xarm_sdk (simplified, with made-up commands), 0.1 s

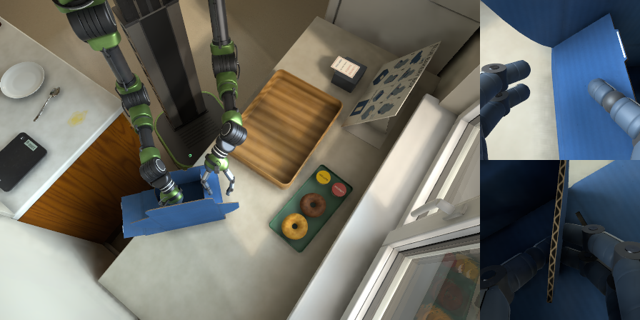R 598 -372 825, 37 -41 -84, -74 -67 0, 0, tips 0 -7 145, 12 9 146, -12 5 146. L 653 -164 944, 65 -39 -65, -53 -85 -2, 50, tips 0 34 145, 12 -34 146, -12 -34 147. Base. Camera 999 -258 2120, -32 18 -93, 56 83 -3
right.set_servo_cartesian([598.0, -371.8, 824.8, -179.8, -33.2, -48.3])
right.set_gripper_position(0)
right.move_thumb(0.0, -7.5, 144.8)
right.move_index(11.5, 8.5, 145.8)
right.move_middle(-11.5, 4.8, 145.5)
left.set_servo_cartesian([653.4, -164.4, 944.5, -178.2, -49.3, -33.5])
left.set_gripper_position(340)
left.move_thumb(0.0, 33.7, 145.1)
left.move_index(11.5, -33.6, 146.2)
left.move_middle(-11.5, -34.2, 146.6)
base.move(0.0, 0.0, 0.0)

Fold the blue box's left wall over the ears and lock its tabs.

right.set_servo_cartesian([596.5, -371.5, 814.1, -180.1, -32.1, -47.8])
right.move_thumb(0.0, 13.1, 133.2)
right.move_index(11.5, -7.7, 138.9)
right.move_middle(-11.5, -10.6, 138.4)
left.set_servo_cartesian([660.4, -183.7, 913.1, -174.2, -44.6, -29.9])
left.set_gripper_position(364)
left.move_thumb(0.0, 36.9, 145.1)
left.move_index(11.5, -33.9, 146.2)
left.move_middle(-11.5, -34.0, 146.7)
